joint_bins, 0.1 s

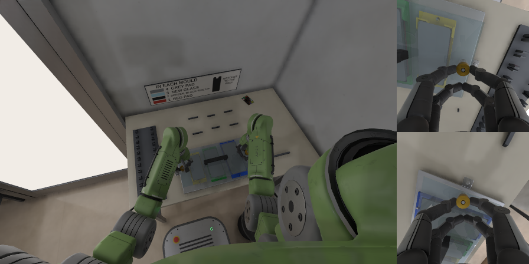R joints 24 -26 53 69 140 118 -87, 393 -336 49, 0 0 -100, -92 -39 0, 19, tips 18 -16 146, 18 18 146, -18 8 143, -18 -5 142. L joints -32 -3 28 75 136 125 90, 419 -18 50, 0 0 -100, -20 98 0, 18, tips 19 17 146, 18 -17 146, -18 -6 143, -18 5 142. Torso joints 830. Base. Head -15 58. Camera 100 -19 837, 51 -14 -85, -26 -97 0

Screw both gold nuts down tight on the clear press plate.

127 134 122 130 127 130 173 7 129 127 128 128 129 128 128 129 128 128 128 128 127 127 131 124 130 126 86 7 128 128 128 128 127 128 128 128 128 128 128 128 128 128 128 128 128 128
